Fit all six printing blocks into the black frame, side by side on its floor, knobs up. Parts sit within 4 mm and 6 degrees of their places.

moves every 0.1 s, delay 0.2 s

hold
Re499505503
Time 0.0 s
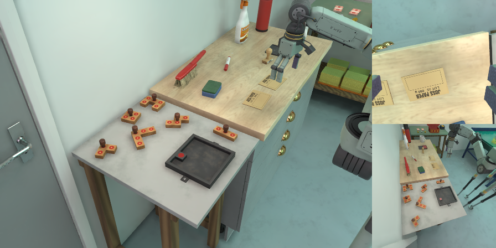C540 R592655518500600500429500430120e669624482

Re499512507
hold
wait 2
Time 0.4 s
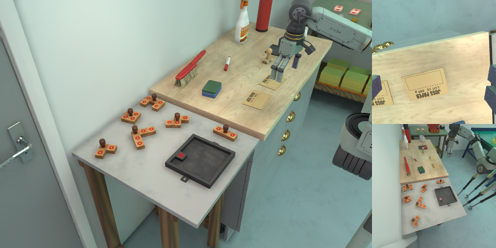C540 R592655518500600500429500430120e669626483

B504499500
B515496500
B529493500
B538491500
B537491500
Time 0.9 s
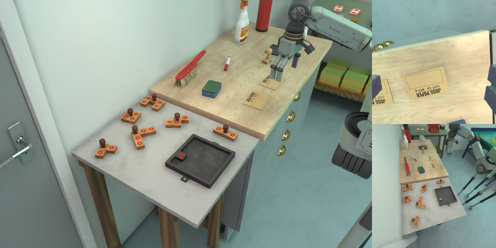C540 R591654520500600500429500430120e668627486

B525493500
hold
hold
hold
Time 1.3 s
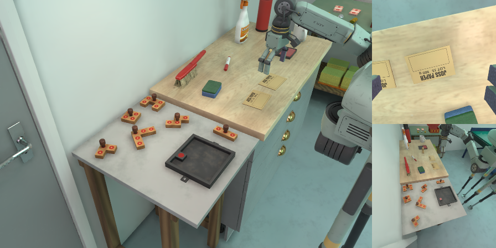C540 R583655534500600500429500430120e660627499

hold
hold
hold
R494500500499503499460
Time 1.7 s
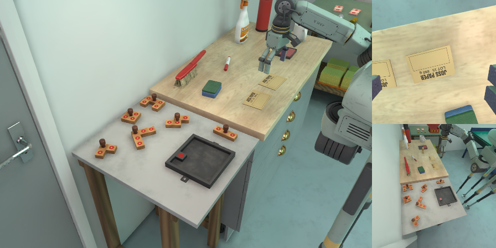C540 R584655533500600500429500430120e661627498

R485500502498508499460
R471500503497515498460
R459500503496521497460
R451501504495525496460
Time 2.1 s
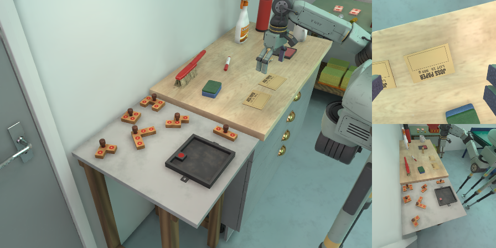C540 R581655533501600498425499434116e658626500

R448503505494527497460
R447506505494527498460
R445508505493528499460
R446510505493528500466
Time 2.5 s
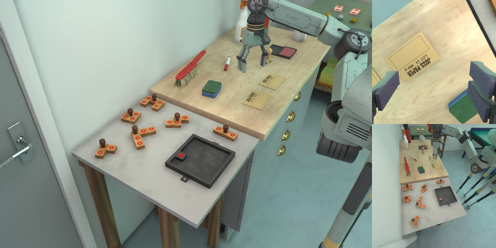C540 R561655535504599490406500465082e637620506

R446511505493528500500
R444512505493529501500e455507505
R444512505494529502500
R445512505494528503500
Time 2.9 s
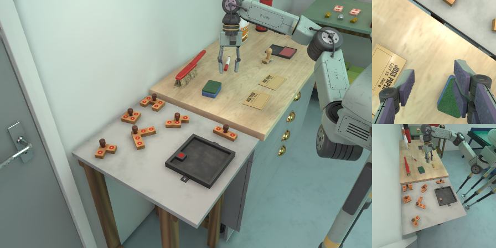C540 R537659537499597478400500506045e616622511

R445512505494528504500
R445512506494528505500
R445512506495528505500
R444512506495529506500
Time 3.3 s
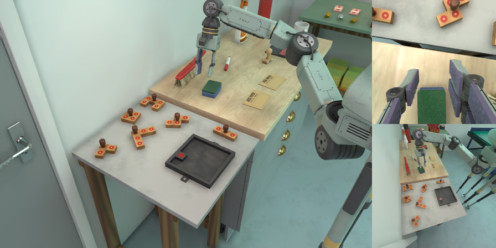C540 R513664539485595471412501548039e597627512

R445512507496529506500
R445512507496529507500
R448511507497527507500
R456511506498523506500
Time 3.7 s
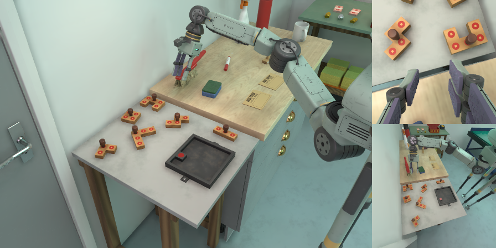C540 R489669542467591474440501580039e584632510

R466510505499517505500
R478506504500511504500
R490503503501506503500
R497502501
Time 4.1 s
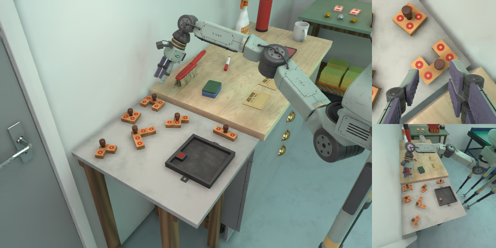C540 R470674544453587484469501595039e574636507

hold
R500500500500500500500
hold
hold
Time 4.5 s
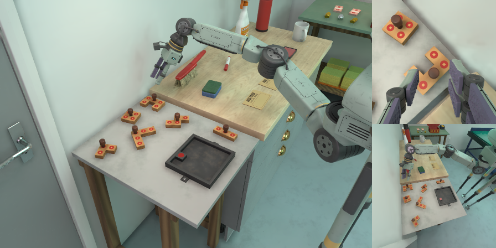C540 R467675544450586487474500597039e575636508

R500507500
R498516500
R495531500
R492539499
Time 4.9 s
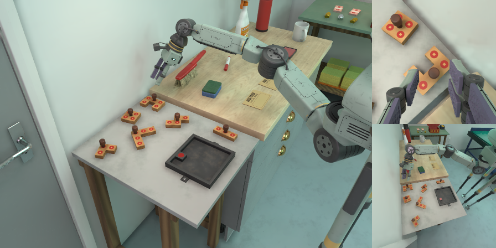C540 R467677544450586487474500597039e575637508

R493534498
R495525498
R497516499
R497511499500500500461e497502499
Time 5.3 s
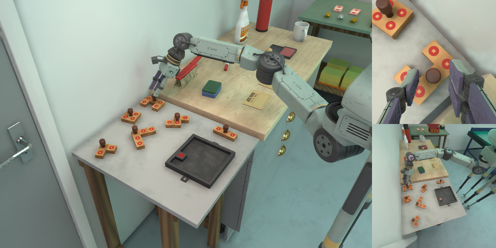C540 R464691544450586487474500597039e574644509

R498507499
R499503500
hold
R500500500
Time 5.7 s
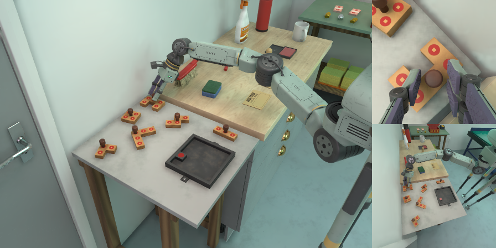C540 R463695543450586487474500597030e573645509

hold
hold
R501486498500501500500
R502472495500502500500
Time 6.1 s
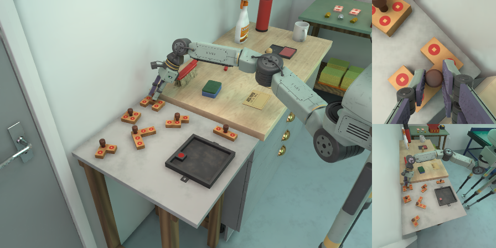C540 R463696544450586487474500597021e573646509

R507464486500507500500
R512468474500512500500
R518480464500516500500e541465504
R522491456499520500500e541474504
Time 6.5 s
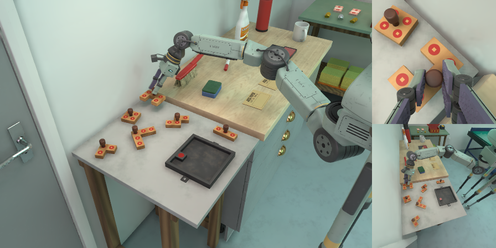C540 R465684539449586491482500598021e577639510

R524498451499522500500e536483503
R525500448499523499500e527490502
R526500445499524499500e518498503
R525500447499524500500e508506504
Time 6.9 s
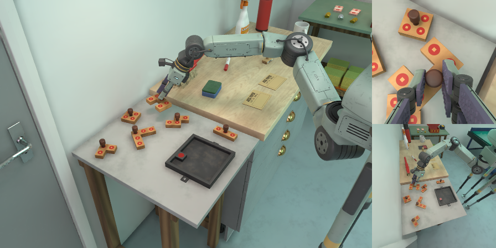C540 R475680520449585507513499599021e595626511

R525501448499524500500e497514505
R525501447499524499500e486516504
R525500446499525499500e475515501
R524501448499525499500e468508496
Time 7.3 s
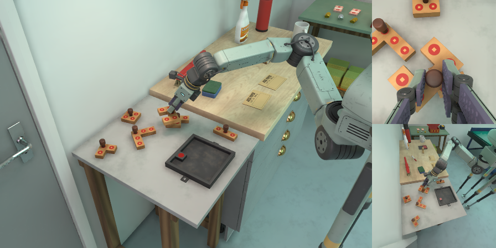C540 R486680497454585525547500588021e600627512

R525505447500525499500e461506492
R526508447500525499500e457498485
R525512447500524499500
R526514446499524499500e455484472
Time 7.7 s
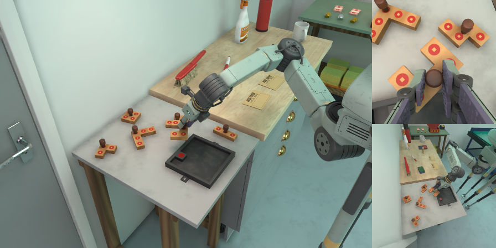C540 R497681474466585539576500565021e587632511

R524511451499523499500e459483470
R522506456499521498500
R517503464499516498500
R513501474500512499500
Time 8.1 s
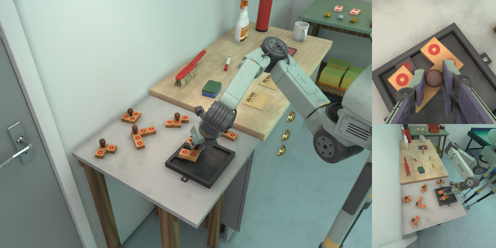C540 R508686452481585549594501535021e569625500

R508500484500508499500
R504500491500504499500
R501500496
hold
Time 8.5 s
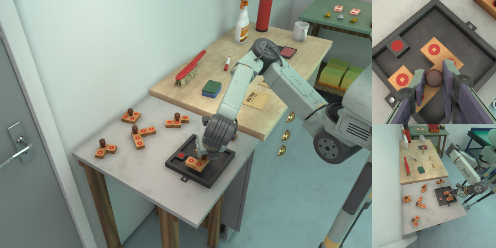C540 R513686442490585551598500520021e560623492

hold
R500501499
R499502499
R499505499500501500500
R500507500
